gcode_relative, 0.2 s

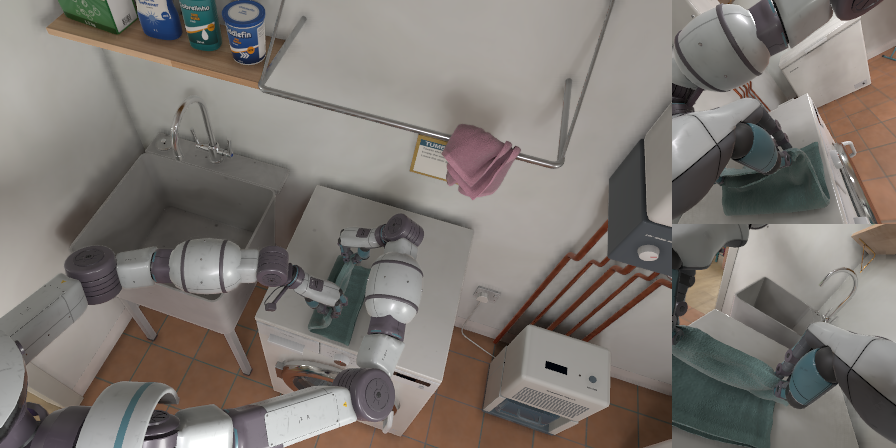R 667 -571 964, 5 12 -99, 38 92 13, 0, tips 23 40 153, 34 58 154, 6 58 153. L 479 -514 968, -1 -17 -99, 6 98 -17, 0, tips 22 -51 153, 31 -71 155, 6 -70 154. Camera -98 -508 2265, 56 -1 -83, 3 -100 4

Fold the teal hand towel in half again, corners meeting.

T1 G91 G1 X-5.9 Y-16.2 Z-11.6 A2.6 B-1.3 C-0.1 S0.0
T2 G91 G1 X-5.5 Y-14.1 Z-12.0
